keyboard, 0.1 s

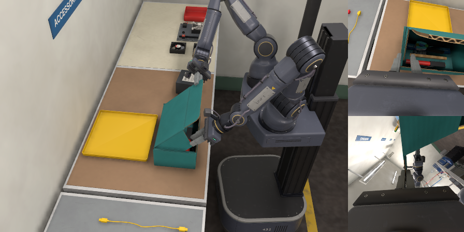R 98 949 1259, -13 0 -99, 70 71 -9, 2. L 75 1039 1008, -72 69 9, 10 -3 99, 23. Base. Camera 1199, 0 67 74, 100 0 0

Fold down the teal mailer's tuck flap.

R> d1 j1 L> d2 r3 s11 k1 e1
